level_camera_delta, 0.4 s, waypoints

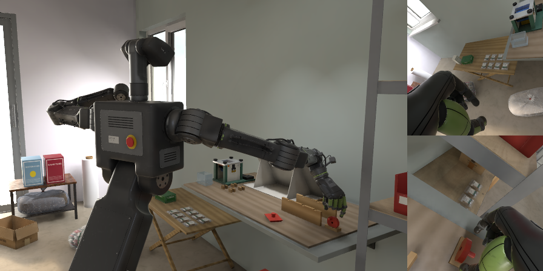R 516 485 1312, 5 99 15, 52 10 -85, 37, tips 15 11 124, 15 83 125, 6 43 74, -10 40 66, -22 39 60. L -327 218 1651, 0 100 1, -25 1 -97, 9, tips 15 -29 124, 15 -64 125, 7 -44 74, -10 -40 66, -22 -39 60. Base. Camera 571, 0 14 99, 100 0 0

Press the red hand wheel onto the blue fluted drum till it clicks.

R501540500500500500501t500500500i500500500m500500499r500500499l500500500 L500500500500500500499t500500500i500500500m500500500r500500500l500499499 B500500500
